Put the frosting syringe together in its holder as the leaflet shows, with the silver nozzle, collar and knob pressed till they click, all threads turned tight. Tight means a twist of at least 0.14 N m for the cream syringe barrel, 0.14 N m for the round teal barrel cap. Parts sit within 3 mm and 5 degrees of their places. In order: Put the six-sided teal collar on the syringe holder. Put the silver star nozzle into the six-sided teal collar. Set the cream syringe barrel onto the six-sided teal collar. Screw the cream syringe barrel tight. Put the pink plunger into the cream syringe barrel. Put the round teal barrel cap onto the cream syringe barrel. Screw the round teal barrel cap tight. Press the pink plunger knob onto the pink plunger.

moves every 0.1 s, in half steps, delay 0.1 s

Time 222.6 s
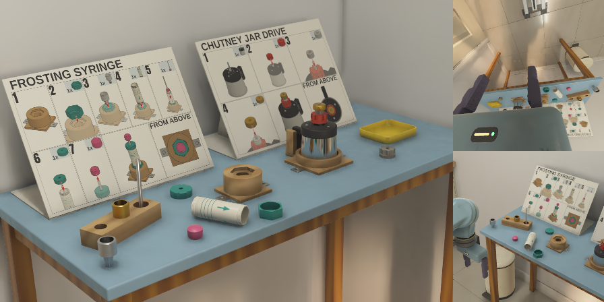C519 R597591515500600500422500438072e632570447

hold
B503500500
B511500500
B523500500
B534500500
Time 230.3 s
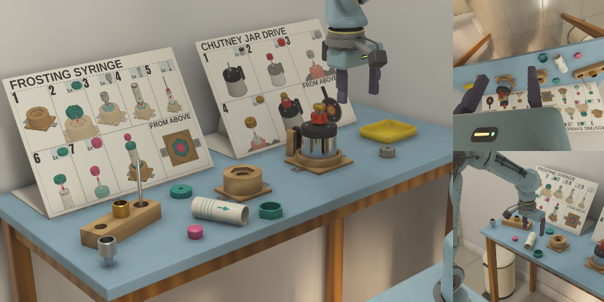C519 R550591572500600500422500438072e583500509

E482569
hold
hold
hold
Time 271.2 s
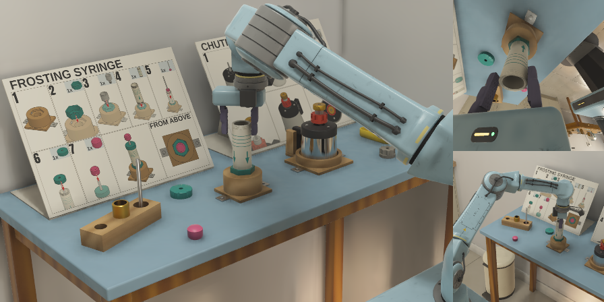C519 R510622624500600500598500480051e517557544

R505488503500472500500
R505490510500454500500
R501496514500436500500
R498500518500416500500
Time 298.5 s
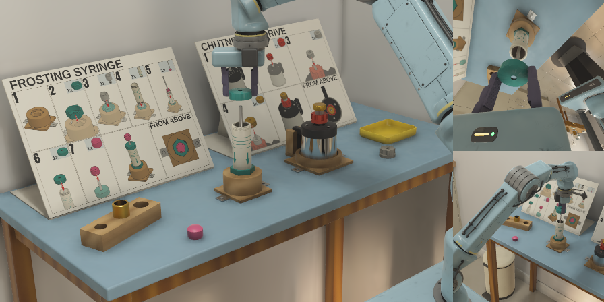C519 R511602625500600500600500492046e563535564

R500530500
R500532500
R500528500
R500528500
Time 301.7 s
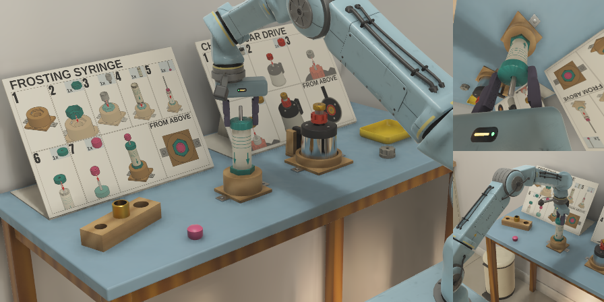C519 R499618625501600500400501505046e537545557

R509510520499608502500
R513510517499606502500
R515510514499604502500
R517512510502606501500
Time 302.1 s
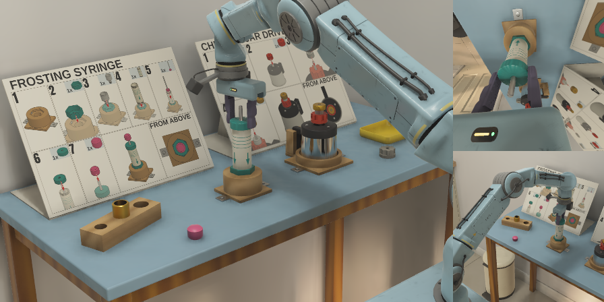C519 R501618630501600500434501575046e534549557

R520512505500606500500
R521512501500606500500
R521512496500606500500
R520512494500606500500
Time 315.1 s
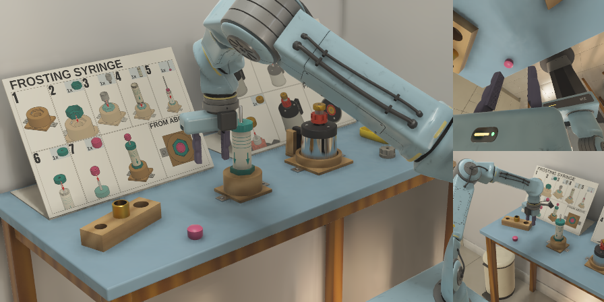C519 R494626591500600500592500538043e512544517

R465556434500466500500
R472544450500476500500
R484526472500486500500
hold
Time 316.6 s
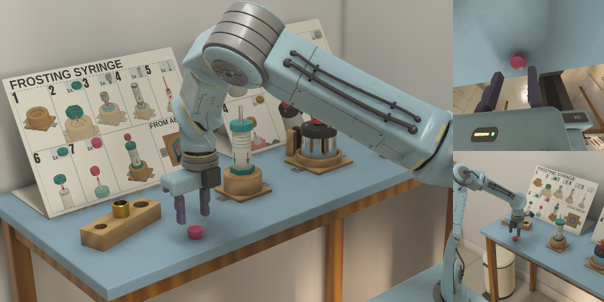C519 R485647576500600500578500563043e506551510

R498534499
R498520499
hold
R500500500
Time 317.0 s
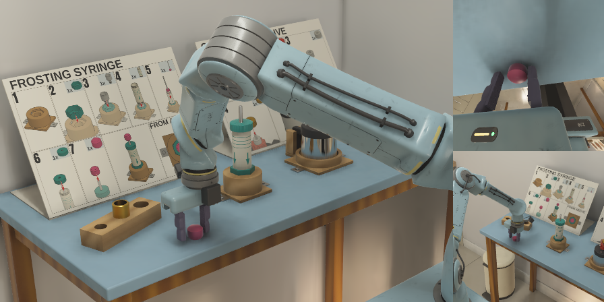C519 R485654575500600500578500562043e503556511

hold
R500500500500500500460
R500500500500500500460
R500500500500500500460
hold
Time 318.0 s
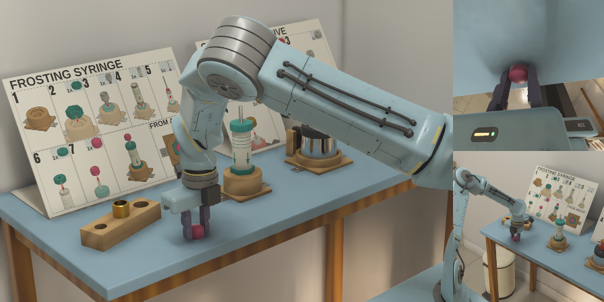C519 R485654575500600500578500563028e503556511

R500466500
R502446504
R504432509
R508418521
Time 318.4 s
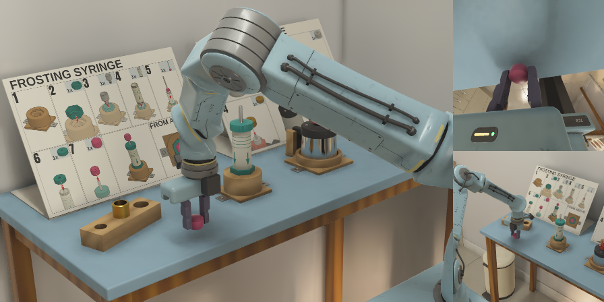C519 R485647576500600500578500563028e505552510

R513410532
R521412546
R524422552
R528424562
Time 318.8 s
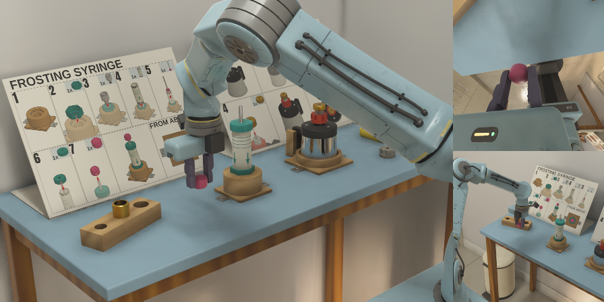C519 R488629582500600500578500563028e512542512

R530432565
R532440571
R533446576
R535452580
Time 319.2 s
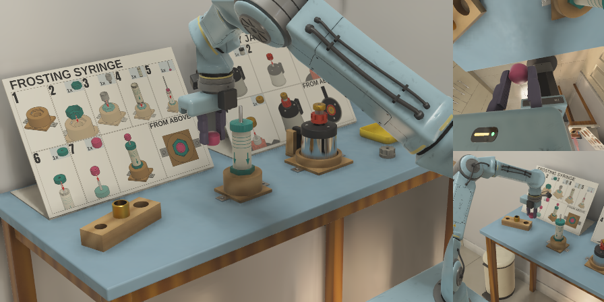C519 R494613597500600500578500563028e518538522

R538458584
R538464584
R538468584
R533478572
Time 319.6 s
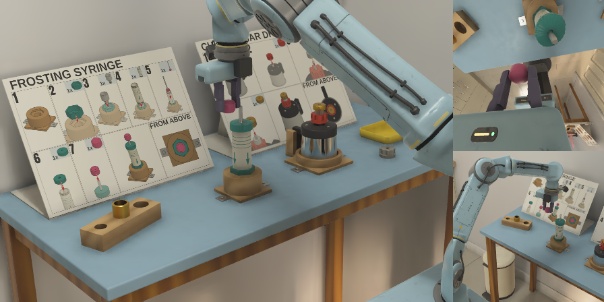C519 R502603615500600500578500563028e524541537

R524488557
R513494532
hold
hold
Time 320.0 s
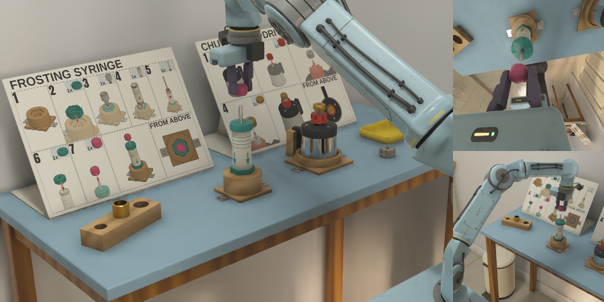C519 R508600628500600500578500563028e529545548

R500500500
hold
hold
hold
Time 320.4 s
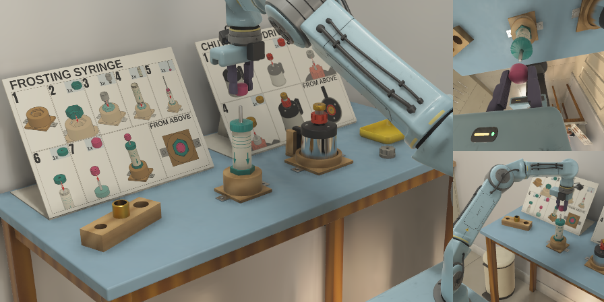C519 R508600627500600500578500563028e529545548

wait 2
R500508500
R499516502
R496520502
R496518502
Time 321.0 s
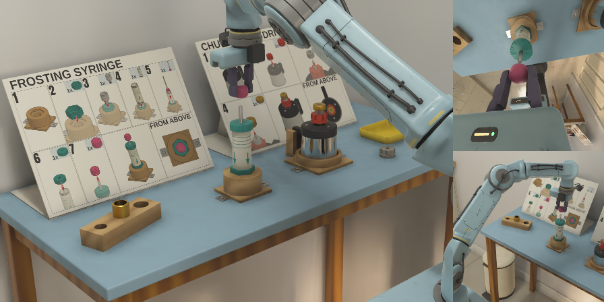C519 R508602628500600500578500563028e529546549

R497518501
R500520500
R500520500
R500516500
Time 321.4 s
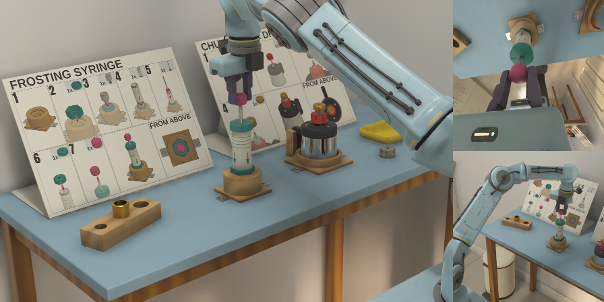C519 R507606628500600500578500563028e528547549

R500510500
hold
R500500500
hold
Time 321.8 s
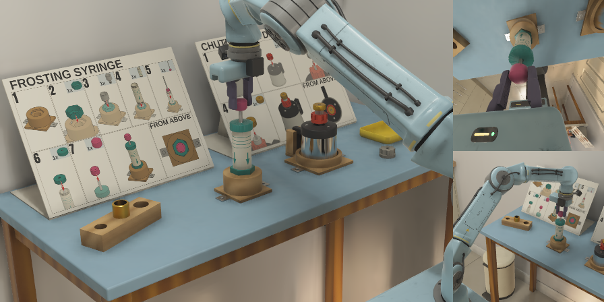C519 R507608628500600500578500563028e527548549

R500502500
R500508500
R499516502
R499524502
R499530502500500500500
hold
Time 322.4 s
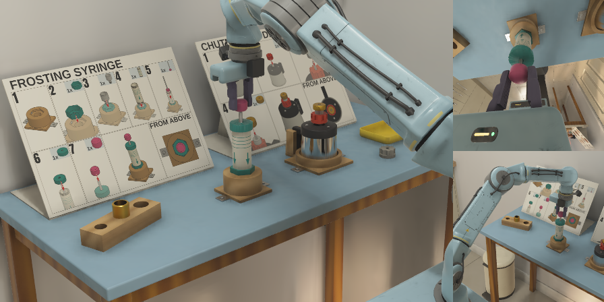C519 R508608628499600500578501563028e527548549

hold
R499514502
R499494502
R499462502
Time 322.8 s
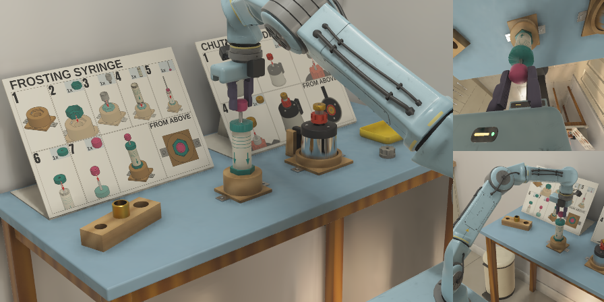C519 R507608628499600500578501563028e527548549

R500430500
R500424500
R500434500
R500454500
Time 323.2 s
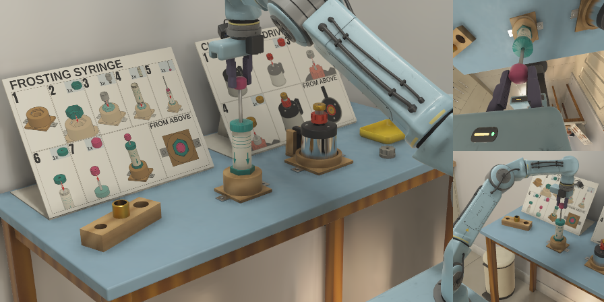C519 R507595628500600500578500563028e530545549

R502472501
R499490502
R500494500
hold
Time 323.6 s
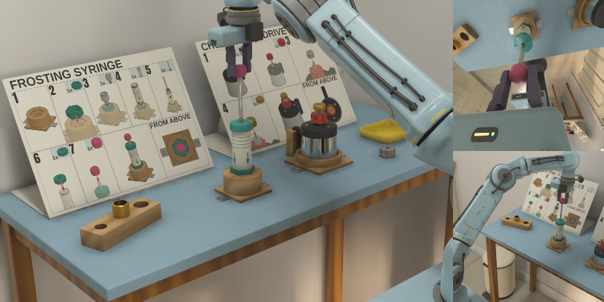C519 R507590628500600500578500563028e532544550

hold
R500518500
R500544500
R498570499
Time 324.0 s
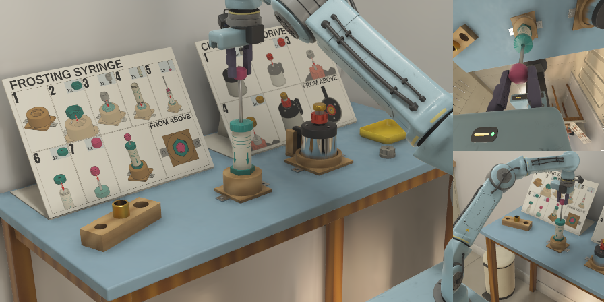C519 R508593628500600500578500563028e532544550

R498576499
R500558500
R500536500
R500516500
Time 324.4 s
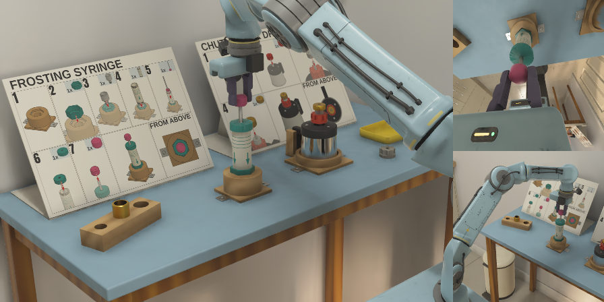C519 R507607628500600500578500563028e528547549

hold
hold
R500500500500500500513
hold
hold
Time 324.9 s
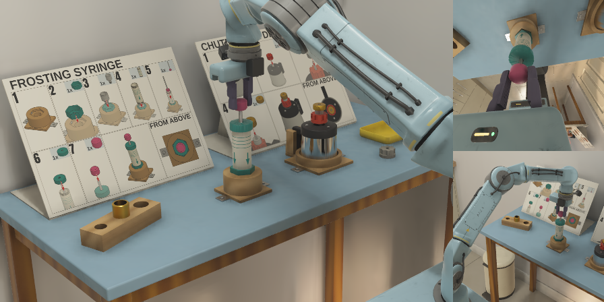C519 R507608628500600500578500563029e527548549

hold
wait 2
R502498501
R502492504
R502472504
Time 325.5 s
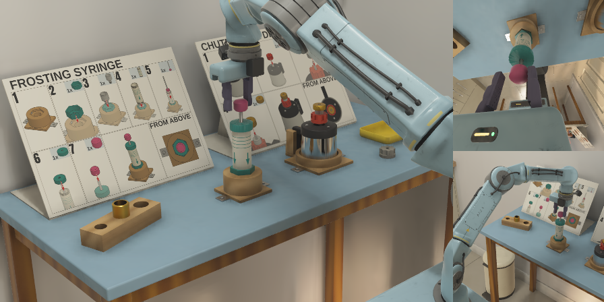C519 R507608628500600500578500563042e528548549

R503452502
R513436510
R526436523
R547454543
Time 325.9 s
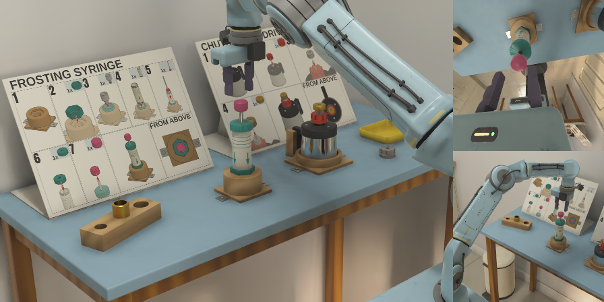C519 R509598629500600500578500563042e531545550

R562472556
R561484554
R546490540
R522496521502500501500
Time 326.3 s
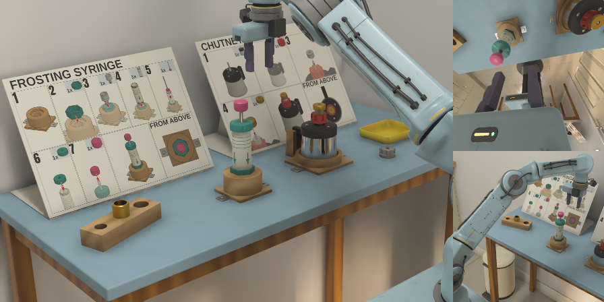C519 R521591640500600500578500563042e540548561

R509500508
hold
hold
hold
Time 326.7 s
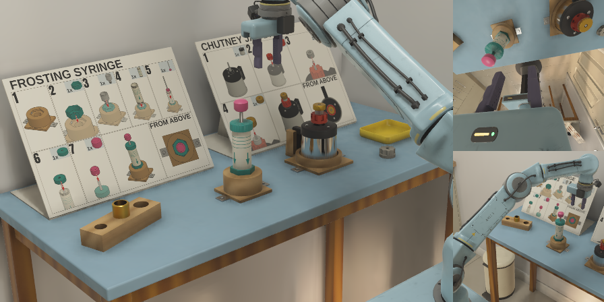C519 R524590642499600500578500563042e543549563

hold
hold
hold
hold
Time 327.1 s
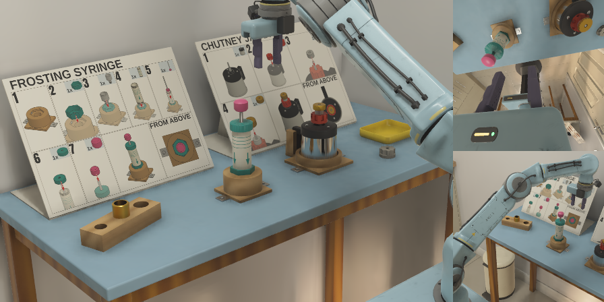C519 R524590642499600500578500563042e543549563

hold
hold
hold
hold
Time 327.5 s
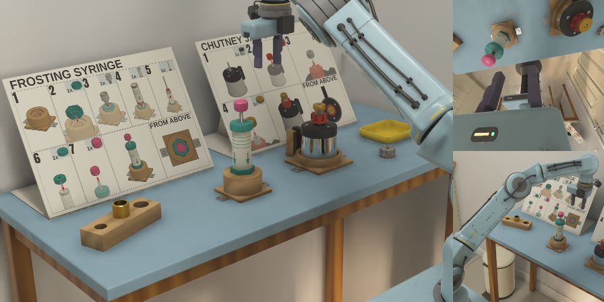C519 R524590642499600500578500563042e543549563

done
